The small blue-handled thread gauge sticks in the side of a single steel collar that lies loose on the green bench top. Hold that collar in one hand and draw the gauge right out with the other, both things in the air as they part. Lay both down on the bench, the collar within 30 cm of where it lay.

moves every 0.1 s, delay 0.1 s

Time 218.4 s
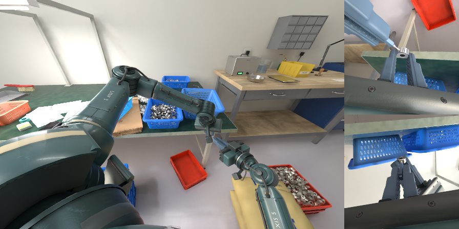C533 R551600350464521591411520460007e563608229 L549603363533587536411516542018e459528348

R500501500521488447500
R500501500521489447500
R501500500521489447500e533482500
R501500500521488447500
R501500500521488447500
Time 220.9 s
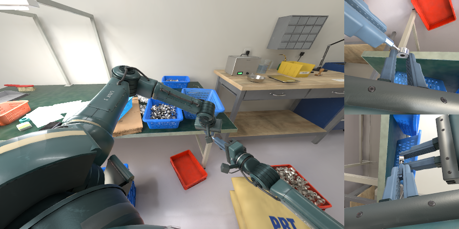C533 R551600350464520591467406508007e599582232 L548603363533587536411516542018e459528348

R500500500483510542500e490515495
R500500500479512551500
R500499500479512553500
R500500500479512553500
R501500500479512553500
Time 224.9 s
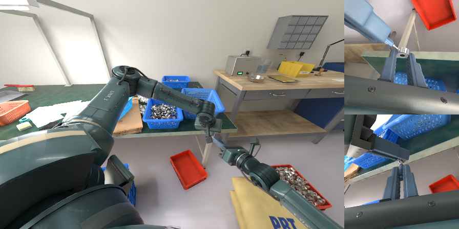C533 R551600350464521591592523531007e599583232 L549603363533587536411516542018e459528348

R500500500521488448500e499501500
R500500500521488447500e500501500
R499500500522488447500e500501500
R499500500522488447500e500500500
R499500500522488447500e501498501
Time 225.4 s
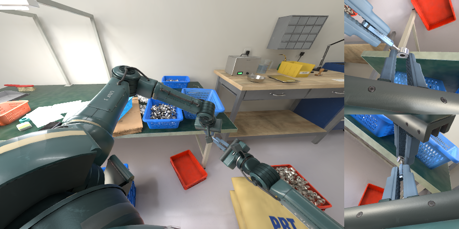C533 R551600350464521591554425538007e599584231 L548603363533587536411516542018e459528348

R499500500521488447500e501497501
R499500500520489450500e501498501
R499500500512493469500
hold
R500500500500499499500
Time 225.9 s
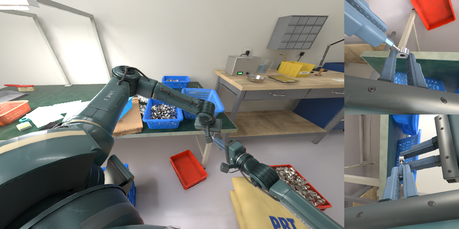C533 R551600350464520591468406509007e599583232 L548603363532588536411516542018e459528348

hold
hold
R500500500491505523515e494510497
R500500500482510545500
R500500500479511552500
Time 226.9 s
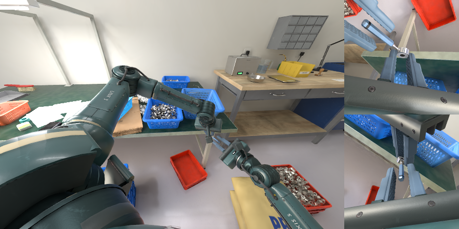C533 R551600350464521591574447541022e586598228 L549603363533587536411516542018e459528348

R500500500479512552500
R500500500479512552500
R500500500479512553500
R500500500479512553500
R500500501479512552500
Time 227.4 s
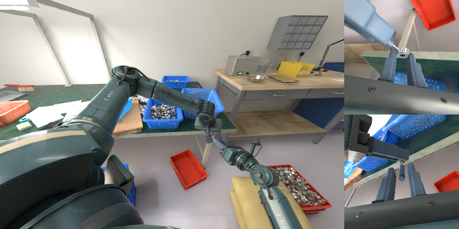C533 R551600350464521591588541525022e569607228 L549603363533587536411516542018e459528348

R499499501479511552500e472504506
R499500500478511553500e483502504
R500500500478512553500e495500501
R500500500479512553500e503500499
R500500500479512553500e501500499
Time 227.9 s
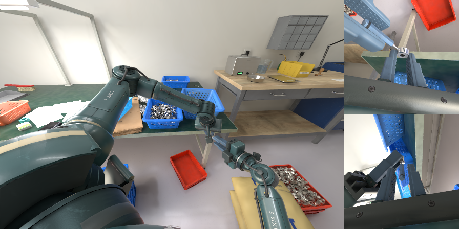C533 R551600350463521591509598481022e557609230 L549603363533587536411516542018e459528348

R501500500478512553500e501500500
R500499500478512553494e499500501
R500500500478512553500e500500500
R499500500479511552500e498500500
R500500500482510546500e500500500
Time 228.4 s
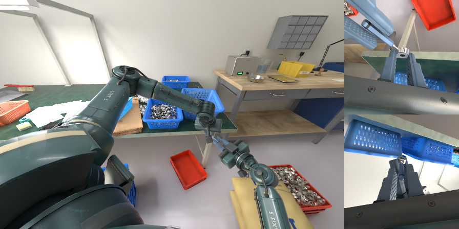C533 R551600350464521591416534459016e557609230 L549603363533587536411516542018e459528348

R500500500486508534484e501500500
R501500500498501506500
R500500500510494477500
R500500500516491459500
R500500500520489450500
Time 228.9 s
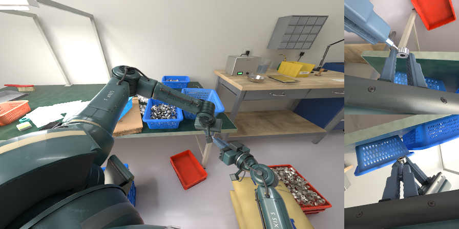C533 R551600350464520591407502462007e560609230 L549603363533587536411516542018e459528348

R500500500521488447500e535490496
R500500500521489447500
R500500500521488447500
R500500500521488447500e533481500
R500500500521488447500
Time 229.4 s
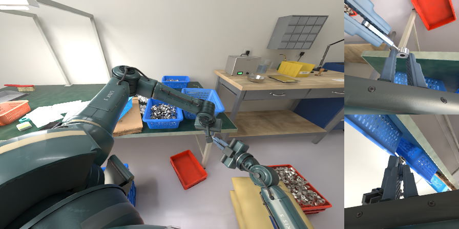C533 R551600350464521591465587466007e578603228 L549603363533587536411516542018e459528348

R500500500521488447500
R500500500521488447500e527476504
R500500500521488447500
R500500500521488447500
R500500500521488448500e517478506
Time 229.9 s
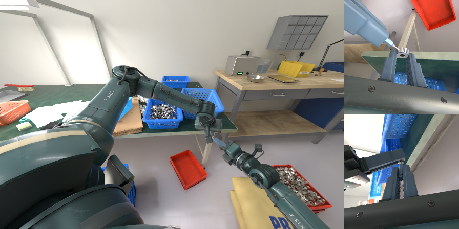C533 R551600350464521591555583503007e593591230 L549603363533587536411516542018e459528348

R500500500521488448500
R500500500521488447500e506490503
R500500500521488448500e501498501
R499500500522488448500e499501500
R499500500522488447500e499501500
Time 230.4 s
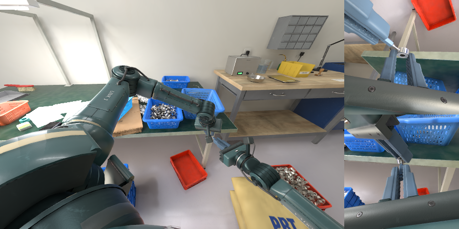C533 R551600350464521591589480540007e599583232 L549603363533587536411516542018e459528348

R499500500521488447500e500498501
R499500500521488447500e501498501
R500500500522488447500e501499501
R499500500522488447500e500500500
R499500500520489451500e500499501
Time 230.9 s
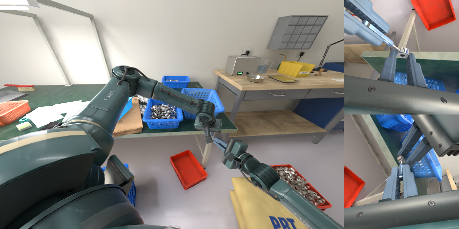C533 R551600350464520591515405527007e599583232 L548603363533588536411516542018e459528348

R499500500512493470500
R500500500504497489500e500500500
R500500500
hold
hold
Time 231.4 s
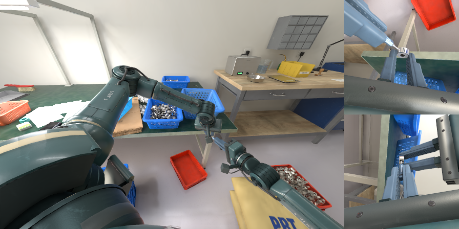C533 R551600350464520591467406508007e599583232 L548603363533587536411516542018e459528348

R499501500491505523515
R500501499482510546500
R501500500479512553500
R500499500478512553500e482521495
R500500500478512553500
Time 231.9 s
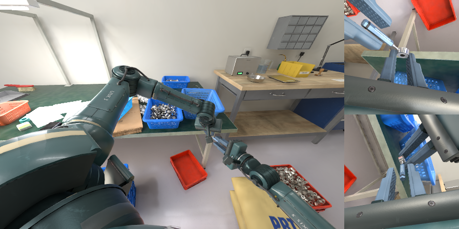C533 R551600350464520591512404526022e594590230 L549603363533587536411516542018e459528348

R500500500479512552500
R500500500479512552500
R500499500479512553500
R500500500479512553500
R500500501479512552500
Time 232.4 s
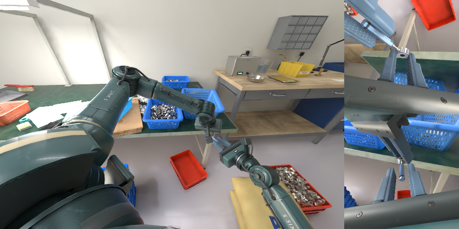C533 R551600350464521591591488539022e579603228 L549603363533587536411516542018e459528348

R500500501479512552500
R500500500479512553500
R500500500479512553500
R500500500479512553500e473505505
R500500500478512552500e488502503
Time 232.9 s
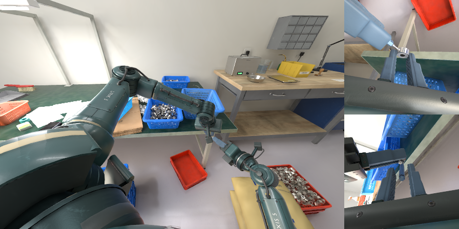C533 R551600350464521591565576509022e560609229 L549603363533587536411516542018e459528348

R500500500478512552500e496500501
R500499501479512553500e500499501
R500500500479512554500e503500500
R500500500479511553500e501500500
R500499500478511553494e498500501
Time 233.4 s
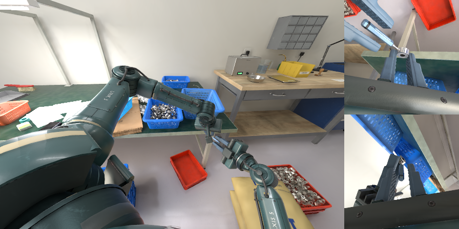C533 R551600350464521591468589467022e557609230 L549603363533587536411516542018e459528348

R500500500478512553500e500500500
R500500500479512552500e501500499
R500500500482510546500e501500500
R500500500486507534484e498500501
R500500500497501506500
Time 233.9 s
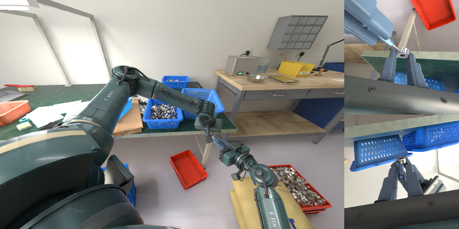C533 R551600350464520591407496464016e557609230 L549603363533587536411516542018e459528348

R499500500509495477500
R500500500517491459500
R500500500520489450500e534493495
R500500500521488447500
R500500500521488447500
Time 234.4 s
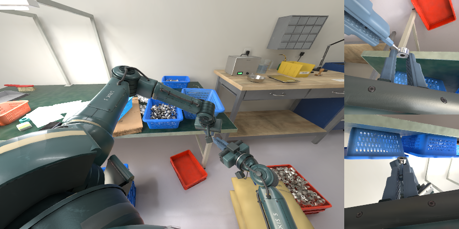C533 R551600350464521591419541459007e567608228 L548603363533587536411516542018e459528348

R500500500521488447500
R500500500521488447500e533482500
R500501500521488447500
R500500500521488447500e530477503
R500500500521488447500
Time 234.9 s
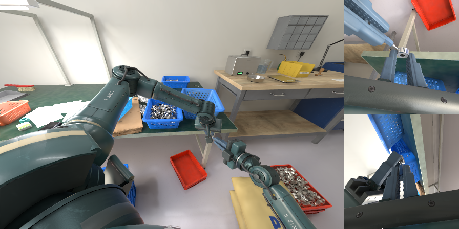C533 R551600350464521591506598480007e585599228 L549603363533587536411516542018e459528348

R500500500521488447500
R500500500521488447500e521476506
R500500500521488447500
R500500500521488448500
R500500500521488448500e506490503
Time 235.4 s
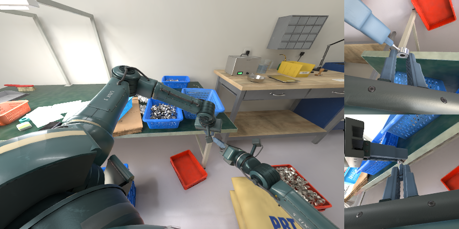C533 R551600350464521591587543524007e597586231 L549603363533587536411516542018e459528348

R500500500521488448500e502495501
R499500500522488448500e501498501
R499501500522488447500e500500501
R499500500521488447500e500500500
R499500500521488447500e500499500
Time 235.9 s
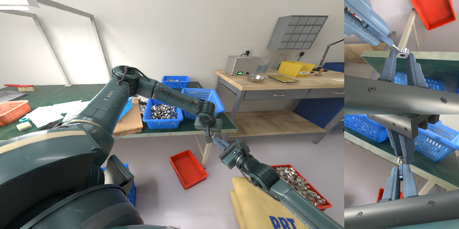C533 R551600350464520591569440541007e599583231 L548603363533587536411516542018e459528348

R499500500521488447500e500500501
R499500500521488447500e500500501
R499500500520488451500e500499501
R499500500512492470500
R499501500504497489500
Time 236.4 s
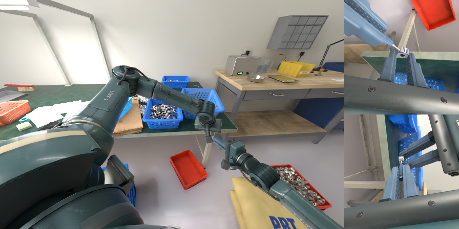C533 R551600350464521591485402516007e598584231 L548603363533588536411516542018e459527348

hold
hold
R500500500491505523515
R500500500481510546500
R500499500479512553500
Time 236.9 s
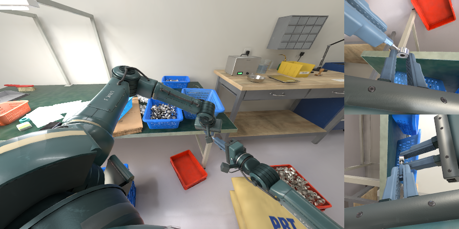C533 R551600350464520591471405510007e598585231 L548603363533587536411516542018e459528348

R500499500479512553500
R500500500479511553500e479522495
R501500500479511552500
R501500500479512552500
R500500500479512553500
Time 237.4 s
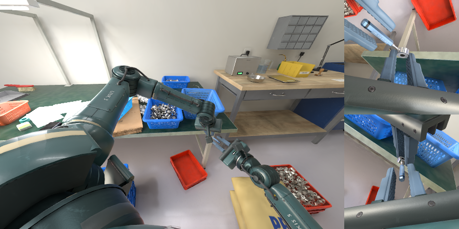C533 R551600350464521591574447542022e586598228 L549603363533587536411516542018e459528348

R500500500479512553500
R500500500478512552500
R500500501478512552500
R500500501479512553500
R499500500479512553500
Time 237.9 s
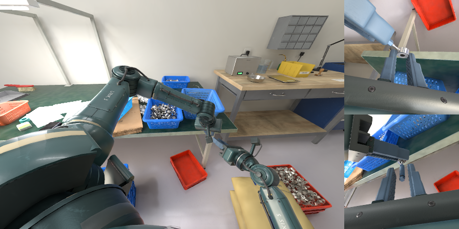C533 R551600350464521591583551522022e568607228 L549603363533587536411516542018e459528348

R499500500479512553500e475504504
R500499500479512552500e487501503
R501500500478512552500e497500501
R500499500478512553500e499500501
R500499500479512553500e501500500
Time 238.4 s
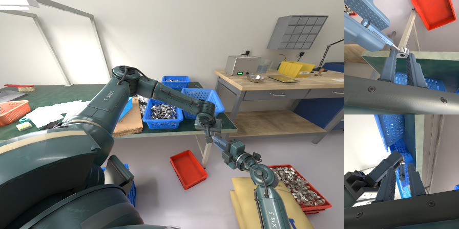C533 R551600350464521591499597477022e557609230 L549603363533587536411516542018e459528348

R500500500479512553500e503500500
R500500500479511554494e498500501
R500500500479511554500e498500501
R500500500479511552500e502500500
R500500500481510545500e503500500
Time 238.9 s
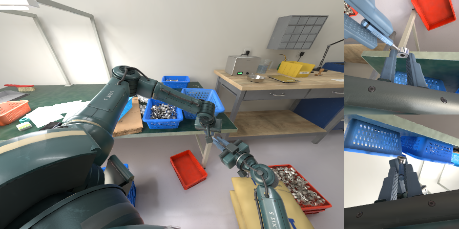C533 R551600350463520591416534458016e557609230 L549603363533587536411516542018e459528348

R500500500486508534484e502499500
R500500500497501506500
R499500500509495477500
R499501500517491459500
R500500500520489450500e535492496
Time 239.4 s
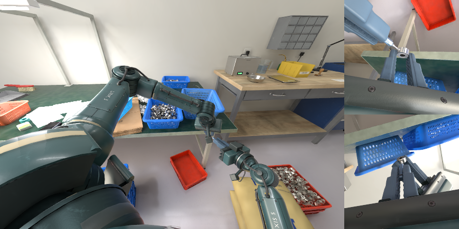C533 R551600350464521591407501463007e561609229 L548603363533587536411516542018e459528348

R500500500521488447500
R500500500521488447500
R500500500521488447500
R500500500521488447500e532481501
R500500500521489447500
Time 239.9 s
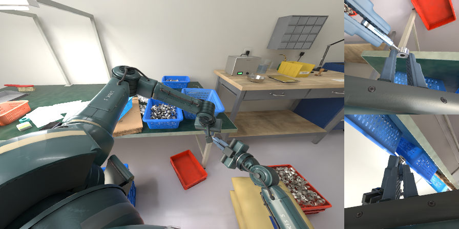C533 R551600350464521591465587466007e579603228 L549603363533587536411516542018e459528348

R500500500521489447500
R500500500521488447500e529474505
R501500501521488447500
R500500501521488447500
R500500500521488447500
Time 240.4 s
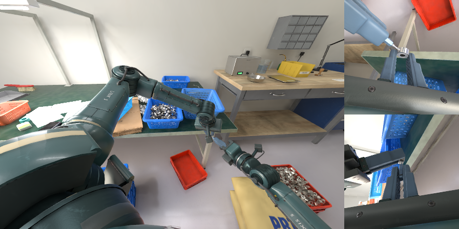C533 R551600350464521591563577507007e594590230 L549603363533587536411516542018e459528348

R500500500521488448500
R500500500521488448500e505492503
R500500500521488448500e500499501
R499500500522488448500e499501500
R499500501522488447500e500499501
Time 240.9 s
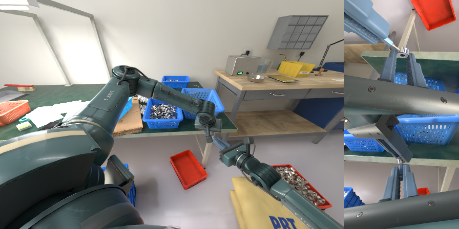C533 R551600350464521591589480540007e599583231 L549603363533587536411516542018e459528348

R499500500521488447500e500499501
R499499500521488447500e500499501
R499500500522488447500e500499501
R499500500522487447500e500499501
R499500500520488451500
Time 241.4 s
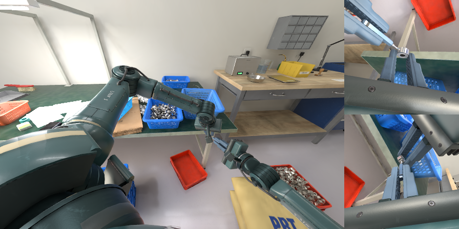C533 R551600350465520591515405527007e599584231 L548603363533588536411516542018e459528348

R499500500512493470500e500499501
R499500500504497489500
hold
R499500500500500500500
hold
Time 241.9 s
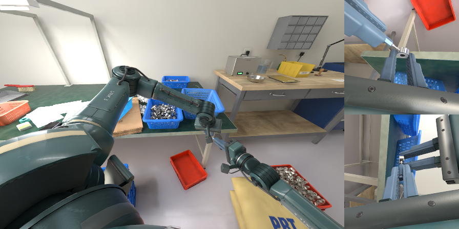C533 R551600350464521591467406508007e599584231 L548603363532588536411516542018e459528348

hold
R499500500491505523515
R499500500482510546500
R500500500479511553500
R501500500479511553500e484520495
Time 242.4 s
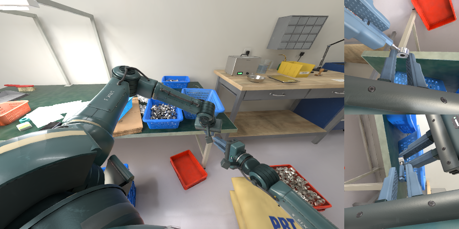C533 R551600350464520591501403522020e596588230 L549603363533587536411516542018e459528348

R501500500479512553500
R500500500479512553500
R500500500479512553500e471522497
R500500500478512552500
R500500500478512552500
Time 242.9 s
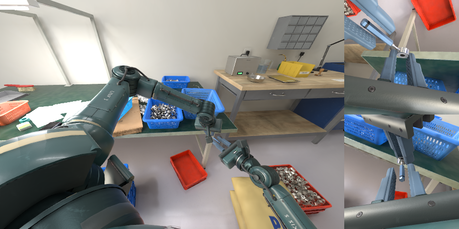C533 R551600350464520591585467541022e583600228 L549603363533587536411516542018e459528348

R500500500479512553500
R500500501479512553500
R500500501479512552500
R500500500479512552500
R500500500479512553500e471505505
